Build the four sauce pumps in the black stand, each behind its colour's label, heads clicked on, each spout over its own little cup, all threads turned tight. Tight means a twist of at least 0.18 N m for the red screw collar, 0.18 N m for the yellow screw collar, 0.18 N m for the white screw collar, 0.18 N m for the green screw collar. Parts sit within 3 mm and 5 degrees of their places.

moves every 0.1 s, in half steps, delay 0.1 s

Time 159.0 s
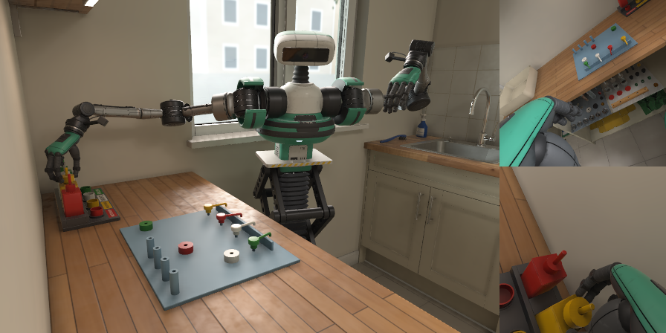C514 R352573506500600500469500405043t515518624i524576625m506576625r490540565l479539558e420533585 L619522537500600500575500566096t515512623i521394624m504394625r487393622l472396602e671517613

R501500498499450502500l500500501
hold
hold
R500498503500500500500
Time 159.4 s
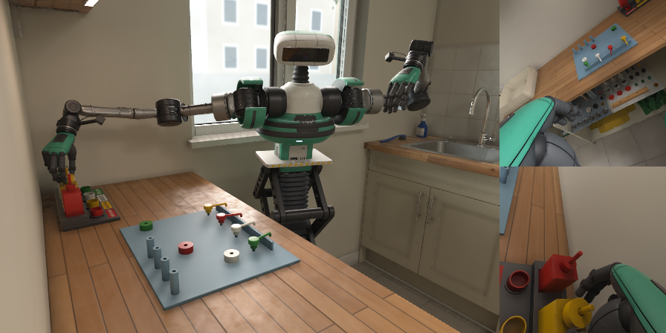C514 R352573505499600499499499400043t515518624i524576625m506576625r490540566l478539559e419531575 L619522536500600500575500566096t515512623i521394624m504394625r487393622l472396602e671517613

hold
hold
R500500497t500504500i500496500m500497500
R500500500500498500500t500509500i500491500m500492500
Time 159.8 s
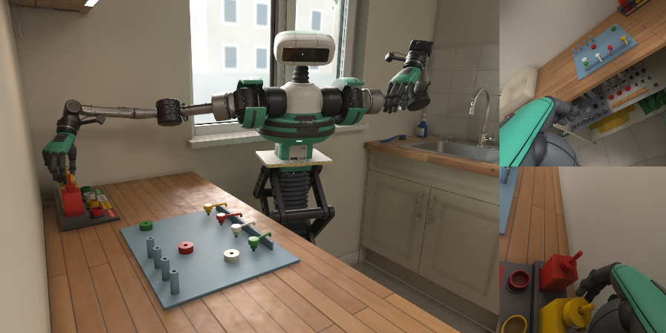C514 R352573506499600499499499400042t515518624i524575625m506576625r490540566l478539559e419531575 L619522537500600500575500566096t515512623i521394624m504394625r487393622l472396602e671517613

R500500500500500500500t500502500i500499500m500500501
R500500500500506500500t501506499i500498500m500498500r500500499l501501499
R500500500500518500500t501510498i499496499m500497499r500500497l501500497
R499500502500532500500t501511498l501500497
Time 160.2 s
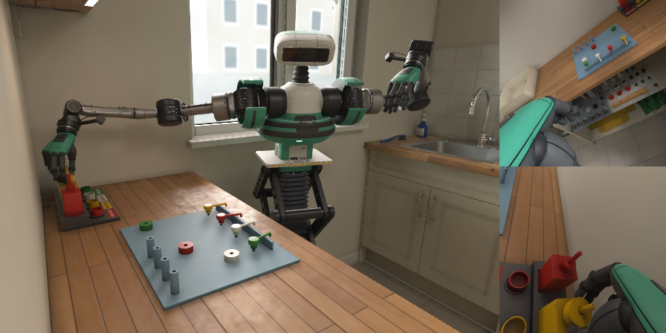C514 R352573505499600499496499400033t515523624i524572626m506572625r490540565l479539559e419531575 L619522537500600500575500566096t515512623i521394624m504394625r487393622l472396602e671517613

R499500502500558500500t501511498i499493499m500495499r500500497l501500497
R500498500500582500500t502510498r500500497l501500497
R500498500499592502500r500500497e507486555
R501500498497592500500t502511497i499493498r500500497l500500498e506494529
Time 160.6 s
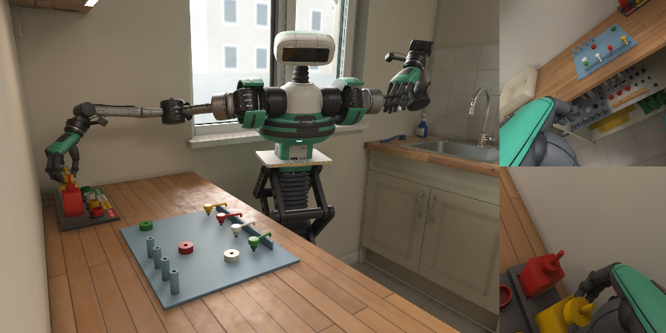C514 R351573506499600501450500413031t514525624i524571626m506570625r490540561l480539555e420531586 L619522537500600500575500566096t515512623i521394624m504394625r487393622l472396602e671517613

R501500498497596500500t502512497i499492498m500495498r500500497l500501498
R500500497498600499500
R500500497500604500500r500501498l500501499e489480457
R500500497500606500500l500501499
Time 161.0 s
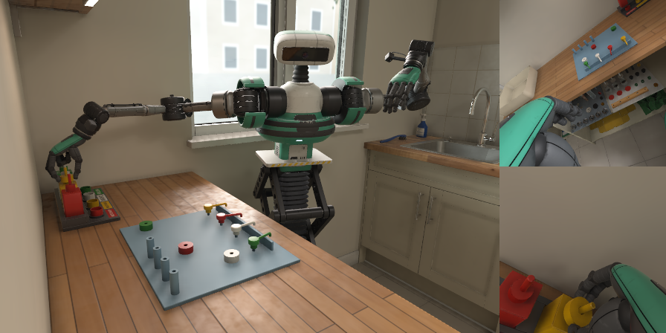C514 R352574506500600499405499467031t514525624i524571625m506570625r491540558l479540552e420528589 L619522537500600500575500566096t515512623i521394624m504394625r487393622l472396602e671517613

R500500497500608500500
R500500500500610500500r499501499l500501499
R502498501500594500500
R502498501503552500500
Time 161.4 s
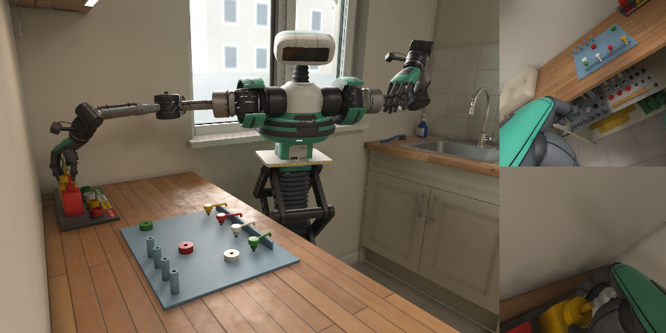C514 R351574505499600499410500544031t514525624i524571625m506570625r490541557l479541551e418525572 L619522536500600500575500566096t515512623i521394624m504394625r487393622l472396602e671517613

Rr500502499
Rt502508499i499495499m500497500
R500498503500502500500
Rm500497499
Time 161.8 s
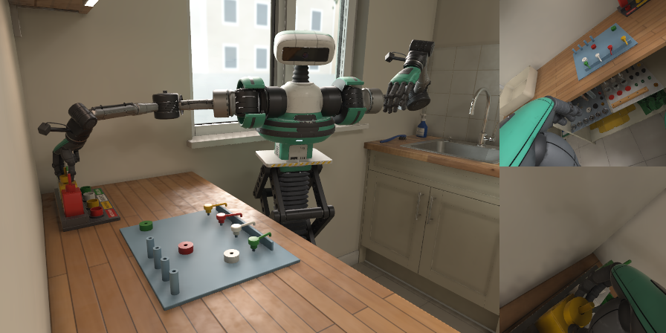C514 R352574506499600500417499556031t514524624i524571625m506570625r490543556l478541551e419523564 L619522537500600500575500566096t515512623i521394624m504394625r487393622l472396602e671517613

R501500498500500500500
Rt502505499i499497499m500498499
R500500500500498500500t500501500i500499500m500500501
Rt500499500i500501500m500501500
